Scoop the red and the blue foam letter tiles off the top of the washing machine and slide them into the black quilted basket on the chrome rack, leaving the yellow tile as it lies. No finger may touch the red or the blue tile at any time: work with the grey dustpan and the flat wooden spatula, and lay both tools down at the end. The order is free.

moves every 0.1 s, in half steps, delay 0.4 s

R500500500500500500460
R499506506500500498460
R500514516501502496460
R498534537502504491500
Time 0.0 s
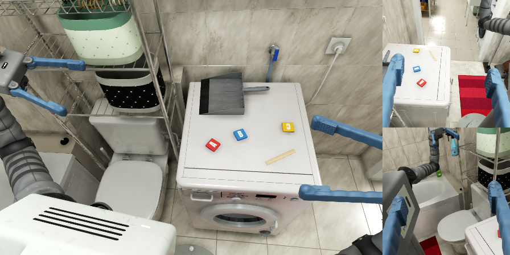C555 R541593300409517539539500592124e593665267 L420600355593535492487511401124e343658348

R499554560503506487460
R499576582504506481460
R499592601505508478462e494530483
R497604612506510474500e493530487
R499608617506510474500e492528492
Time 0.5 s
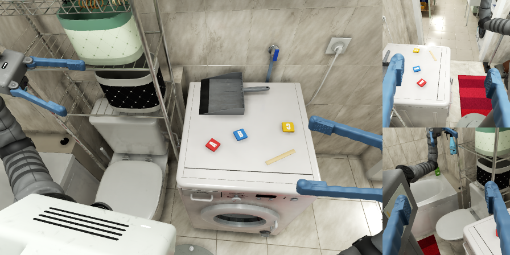C555 R541596303410519540540498591089e593667266 L420600355593535492487511401124e343658348

R499610617506510472500e493522496
R499608617506510472500e492516500
R499610617505510470500e491514506
R499608617503510470500e489510515
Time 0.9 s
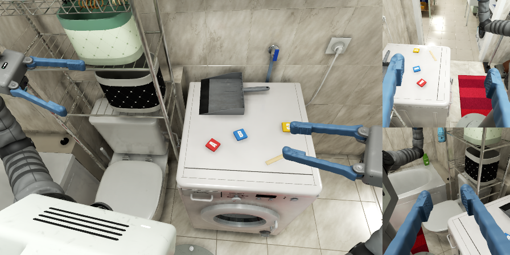C555 R540611320415529544543491590045e592672264 L420600355593535492487511401124e343658348

R499608619503508470500
R499608619503508470500
R499608619503506470500
R499606617503506470500
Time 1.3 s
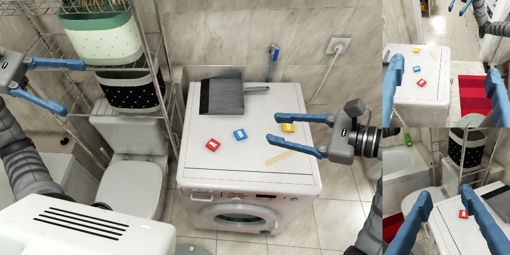C555 R540629340423540549545481587045e590674264 L420600355593536492487511401124e343658348

R499606619501506471500e474502547
R499606619501506471500e469502552
R499606619501504469500e464500558
R499606617499504469500e463496560
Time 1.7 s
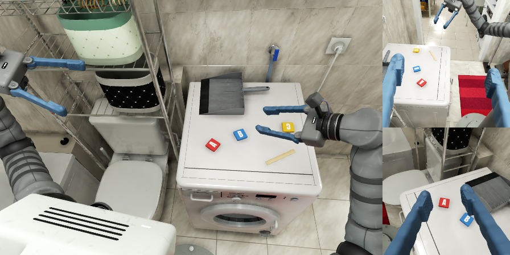C555 R539648359432552552544472585045e588675269 L420600355593536492487511401124e343658348

R499606617499504469500e458492565
R499606617499504469500e452490569
R499606619499502469500e445486572
R499606619497500470500e438480578
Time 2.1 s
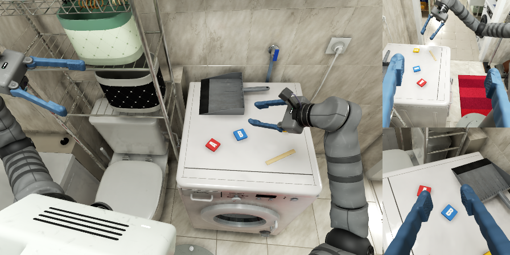C555 R539666379442562553540465585045e582675279 L420600355593536492487511401124e343658348

R499606619497500470500e429474582
R499606617495500470500e418468587
R499600611497502470500e409464585
R499590603498502472500
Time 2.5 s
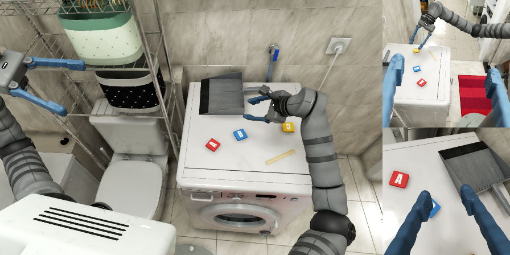C555 R539684398454572552534460585045e574672291 L420600355593536492487511401124e343658348

R499572582499502478500
R499550560498502484500
R500530537500502490500
hold
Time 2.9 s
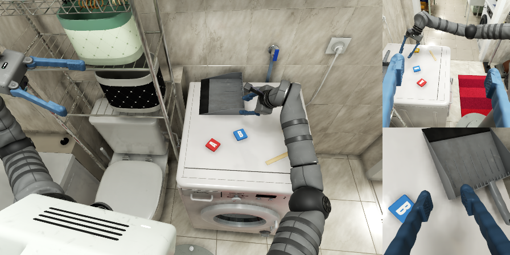C555 R539701417465580550526457587045e559666305 L420600355593536492487511401124e343658348

hold
hold
R500498502500500500500
hold
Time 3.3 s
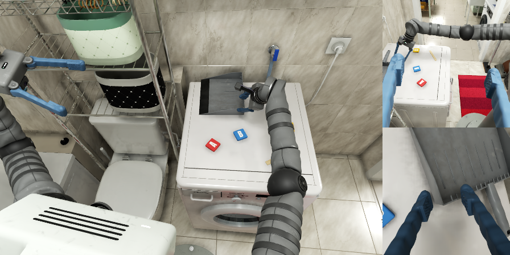C555 R539710427473583549523456587045e550661312 L420600355593536492487511401124e343658348

hold
hold
hold
R498502500
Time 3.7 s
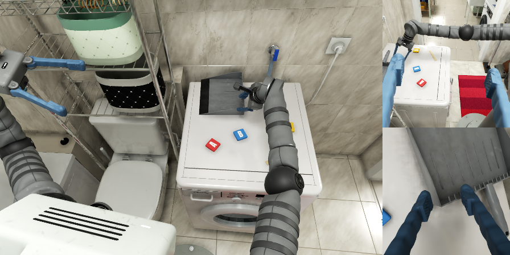C555 R539710427473583549522456587045e549661312 L420600355593535492487511401124e343658348

R494510499
R488524501
R482540500
R476554502
R476558502
R476554502
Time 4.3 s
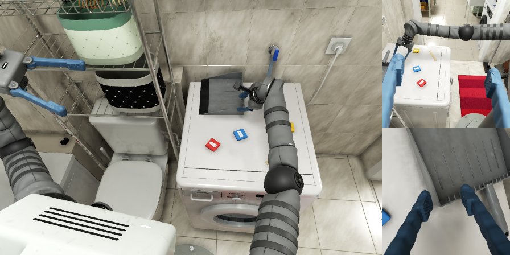C555 R538711427473583549522456587045e549661312 L420600355593535492487511401124e343658348

R482546502
R485538499
R490524500
hold
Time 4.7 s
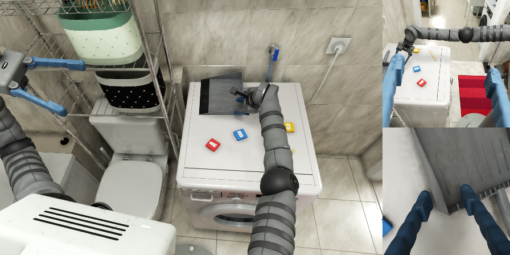C555 R535719428473583549522456587045e545665313 L420600355593535492487511401124e343658348

hold
R500500500500500500460
R500500502500500500460
R500500502500500500460
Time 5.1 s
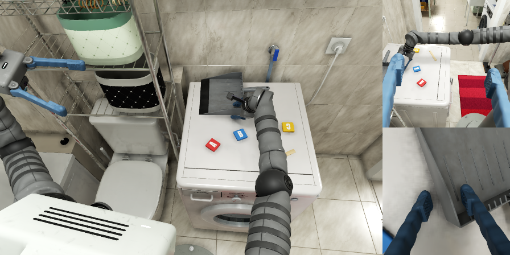C555 R532725428473583549523456587045e543667313 L420600355593535492487511401124e343658348

hold
R502500500500500500471
R502500500
hold
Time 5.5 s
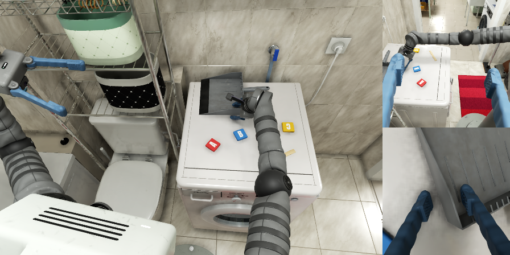C555 R532725428473583549522456587029e543666313 L420600355593535492487511401124e343658348

hold
hold
R500492502496498499500
R500482498490496500500
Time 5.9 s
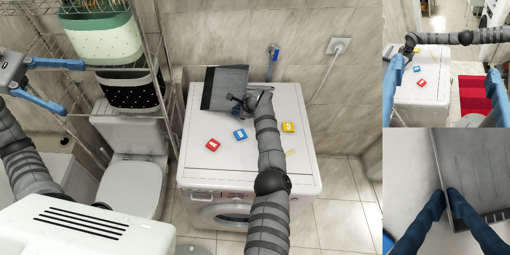C555 R532725428473583548523457587003e543666313 L420600355593535492487511401124e343658348

R494468491484498502500
R486458485478504503500
R485454481478508503500e448420531
R487462487484512502500e484468512
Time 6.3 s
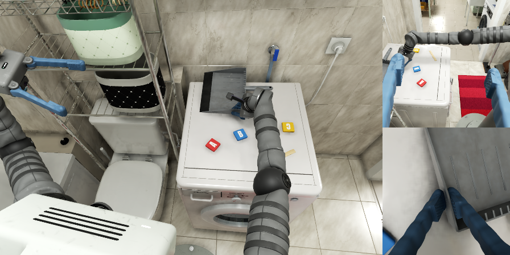C555 R532725428473585546522459589002e541662315 L420600355593535492487511401124e343658348

R486478485492514502500
R485494481498516500500
R484500475502516501500
R480500474502516501500e561562461
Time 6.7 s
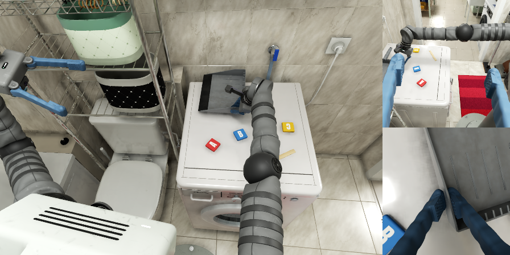C555 R530718425473590535525471592002e533650320 L420600355593535492487511401124e343658348

R482500475502516501500e550542468
R483500479502516501500e539528474
R483498479502516501500e534524478
R483498479502516501500e530520479
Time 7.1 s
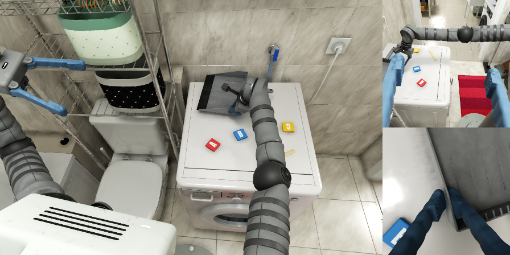C555 R527717421477590537534472590002e544662314 L420600355593535492487511401124e343658348

R475498471502528501500e535520475
R458498459502548500500e543514472
R442498452502566500500e537498481
R434500456500576502500e516476500
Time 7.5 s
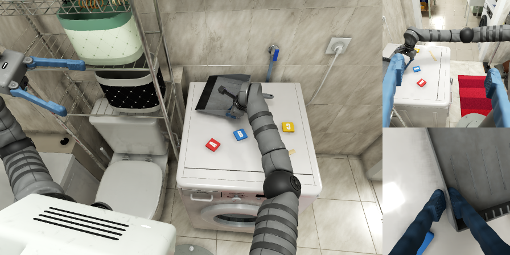C555 R525717418480590539543472586002e550666310 L420600355593535492487511401124e343658348

R436500474500578502500e487454524
R441500493500580502500e457440543
R451500509502576500500e436434550
R463500517502568500500e425438548
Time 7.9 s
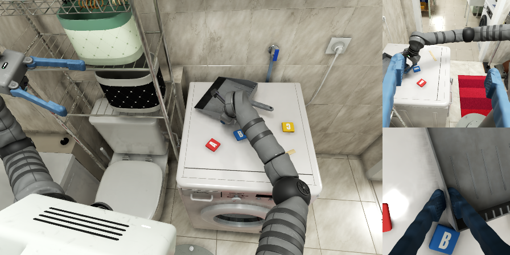C555 R517717411495590543569472567002e555667307 L420600355593535492487511401124e343658348

R477510518502554500500e430452537 L504504501498498500460
R487524513502538500500e444472525 L515510501492496502460
R492538510504522499500e462490515 L533522501482488504460
R497540505503510497500e477502507 L556538503471480507500
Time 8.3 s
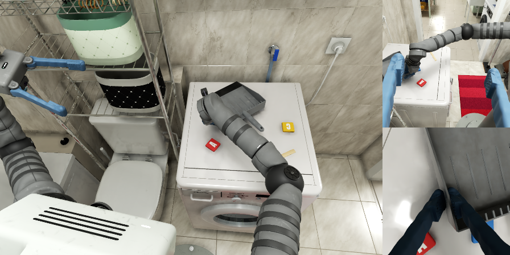C555 R508718411513590541591473531002e546657315 L420600355593536492487511401124e343658348

R500534502501504498534e488504503 L579558504458472512500
L602574507446464515460
R500500498 L617586508438458516460
R502482491e513476501 L625590506434454517461e533508525
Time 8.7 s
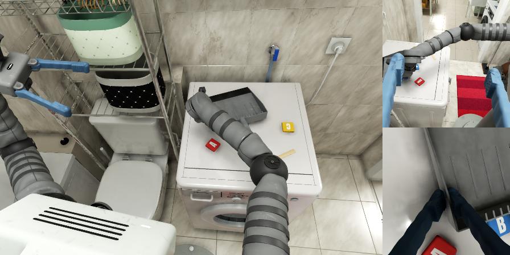C555 R506723413520590539595473514002e538653318 L425603356593537494493503400115e344659349

R506458480e531454499 L627594507432452518500e543504533
R511428469500496500500 L627594509432452516500e555502543
R526412453496484501500 L627594516433450513500e569506548
R550410439492464500500 L626594520433446511500e582512551
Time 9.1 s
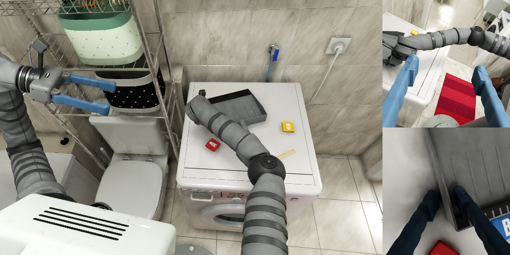C555 R506724412521590539595472513040e538653318 L443617357589545501516470406073e348662351

R576428429486442501500 L625596524435444511500e596518550
R594452427484424502500 L625598526435440511500
R604472427480412503500 L623598533437438511500
R608482426480406501500 L620598540438434508500
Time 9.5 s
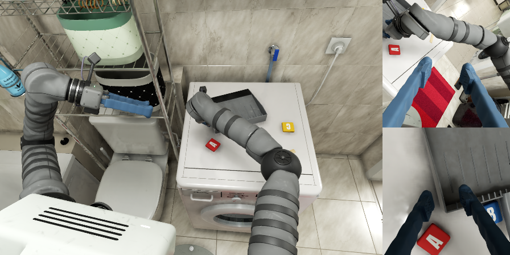C555 R509712406518590539594472521040e550642315 L464632359584554506543440432045e358663359

R610484427480404501500 L617600545440432508500
R610484425480404501500 L614600549442430505500
R612486425480406501500 L613600554444428505500e609530512
R612484425480406501500 L610602559445426502500e591510512
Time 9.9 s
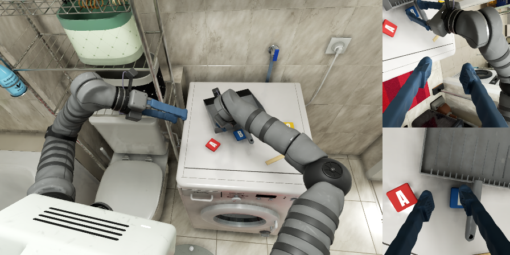C555 R526705393501594534574476563040e572637302 L484648364577562512563426477045e376667366

R610484425480406503500 L607602563447426500500e577488515
R608486426480406501500 L605602570450424497500e568474517
R599486432482412500500 L602600575452422497500e569470515
R589488440484424500500 L599600580455422494500e575468513
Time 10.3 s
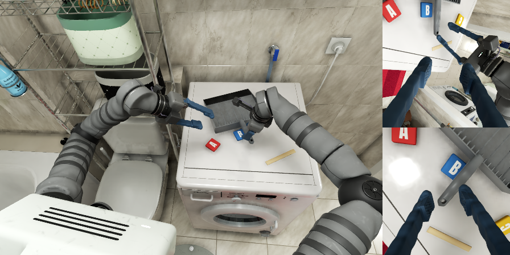C555 R544703381486597520530485594040e584633290 L503665372569570519564429528045e394672369

R569490453486440501500 L594600585457420493500e580466510
R550494468490458500500 L591600590459418491500e589474502
R528496481494474499500 L587598593463418490500e602496489
R514498491 L585596593465418490500
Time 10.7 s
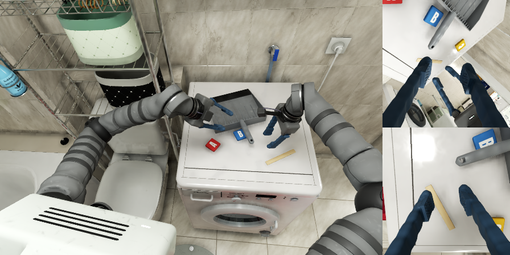C555 R561700369480598501480495598040e587628287 L521682384560576526542443571045e406667371

L580590586467424491500
L571580574471434490500
L554562557478448493500
L536546541485462495500
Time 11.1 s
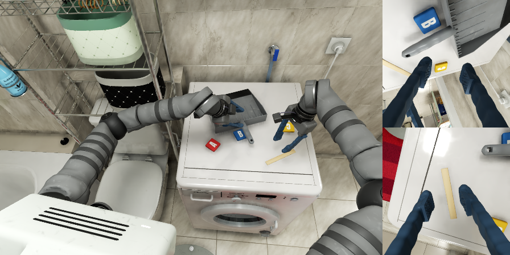C555 R568700365480598492462500592040e586626287 L536698399550580533501461592045e422666370

L520528526491476498500
L509514514
hold
hold
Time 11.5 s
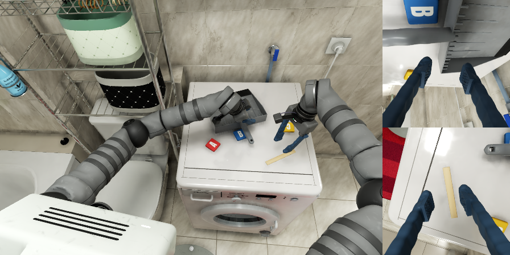C555 R568700365481598492461500592040e586626287 L546709409542583536469476592045e439668364

hold
hold
L504510501
L511522502
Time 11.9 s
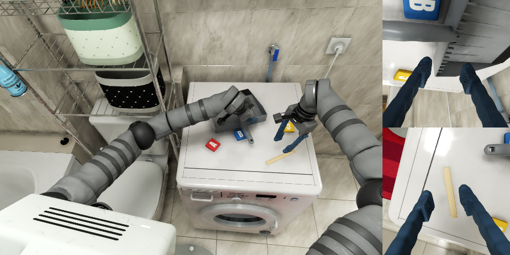C555 R568699365481598492461500592040e586626287 L547711411540584537464477591045e442668363

L519538502
L523546503
L523552503e525510484
L521550503e522502487
L517544504e518500490
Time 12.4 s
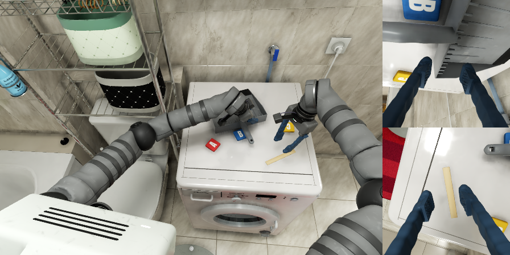C555 R568700365481598492461500592040e586626287 L549714411540584537464477591045e444669362

L513534503
L509520502
hold
hold
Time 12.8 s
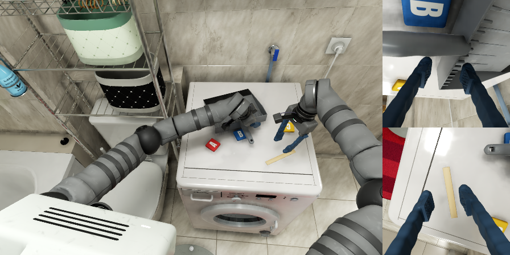C555 R568700365481598492461500592040e586626287 L553722411540584537464477591045e448670359

L500500500500502500460
L500500500500502500460
L500500500500500500460
L500500500500500500460
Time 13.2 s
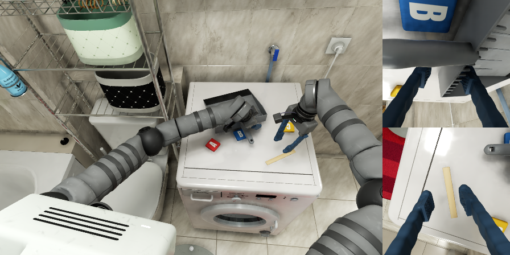C555 R568700365481598492461500592040e586626287 L554725412540584537464477591045e449671358

L500500500500500500478
hold
hold
hold
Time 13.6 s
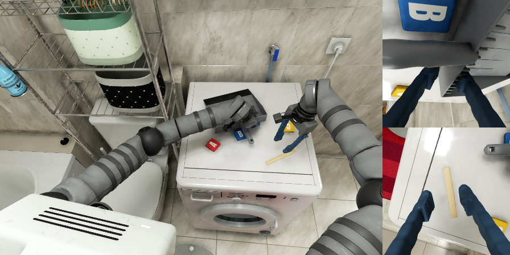C555 R568700365481598492461500592040e586626287 L554725412541584537465477591003e449671358

hold
hold
L500488500502498500500
L500474498
L494450485504504501500
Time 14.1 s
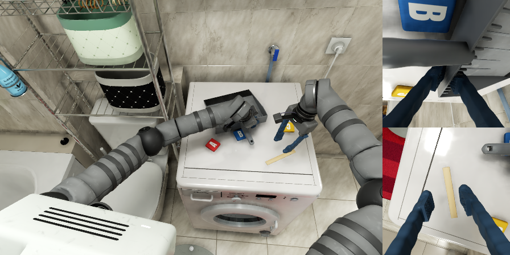C555 R568700365481598492461500592040e586626287 L554725412541584536465478591002e449671358

L486434464507514503500
L469440429507534503500
L452458398504552501500
L436476382502566501500
L423484380500572502500
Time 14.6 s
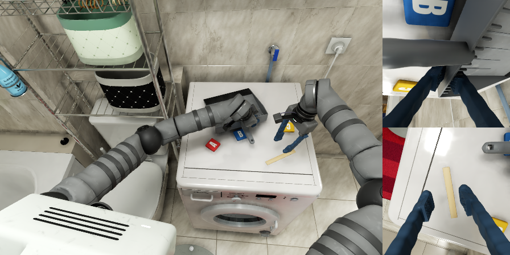C555 R568700365481598492461500592040e586626287 L553719410542583537467476591002e446669360

L408486388500574502500
L391490394499574502500
L375492402499572502500
L364494408499568502500
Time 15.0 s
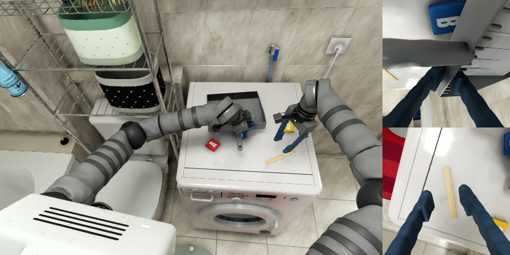C555 R568700365481598492461500592040e586626287 L544713392552582524497474596002e428672366

L357496416500564500500
L353498423500560500500e359480494
L348498429500560500500
L345498435500560502500
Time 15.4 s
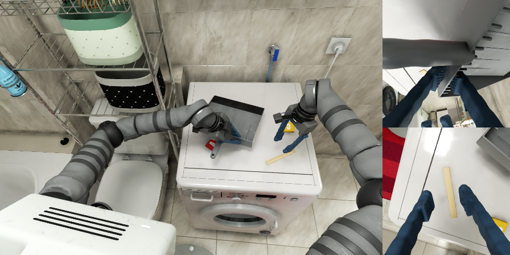C555 R568700365481598492461500592040e586626287 L525711376556583501536474590002e406673369

L341500444500560502500
L340500455500558502500
L337502468500554500500
R500502500 L335504479500552500500
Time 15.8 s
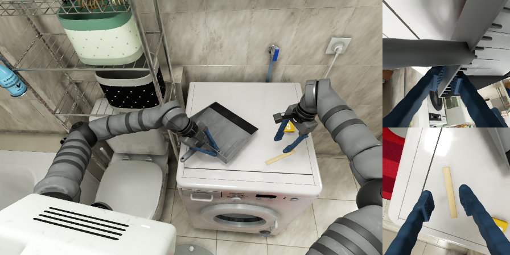C555 R568700365481598492461500592040e586626287 L500711363554583482564474572002e383670367

R500514500 L334506491500546500500
R500532500 L334508502500542500500
R498562499 L334510510500536500500
R498588499 L335510516500534500500
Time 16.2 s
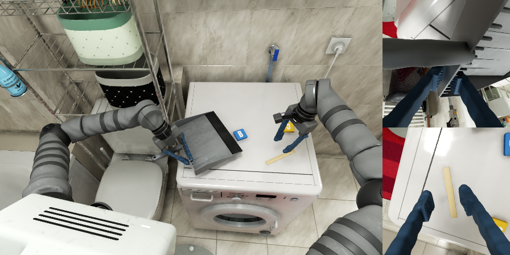C555 R568700365481598492461500592040e586626287 L473712357545583466584474548002e362663361

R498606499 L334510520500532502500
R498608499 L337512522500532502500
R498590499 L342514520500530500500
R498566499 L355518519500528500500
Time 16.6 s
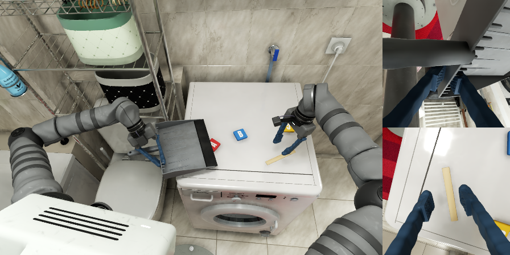C555 R568708365481598492461500592040e586631288 L446713358537582457592474529002e345654352

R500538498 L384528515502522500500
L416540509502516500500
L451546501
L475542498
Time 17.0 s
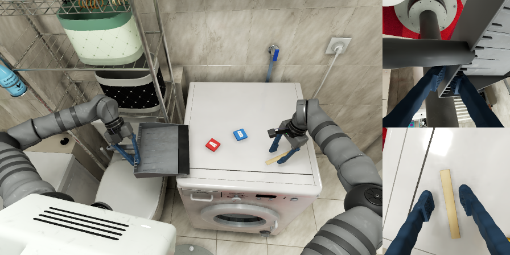C555 R567724364480598492461500592040e585639289 L420716361528582451596474512002e335647343

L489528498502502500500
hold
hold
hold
